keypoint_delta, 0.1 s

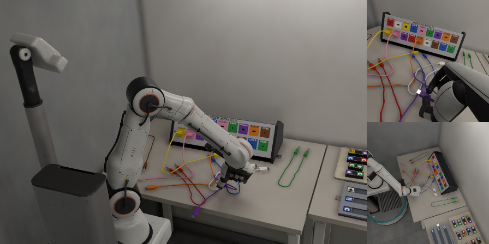R 83 1125 1445, -37 93 8, 49 12 86, 0, tips 27 51 156, 26 82 156, 9 64 89, -14 61 79, -31 59 72. Base. Camera 1178, -3 50 87, 100 7 0

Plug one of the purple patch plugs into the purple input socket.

R502517464514503527511499519t501520489i503484491m500501499r500501500l501500500 B500500500
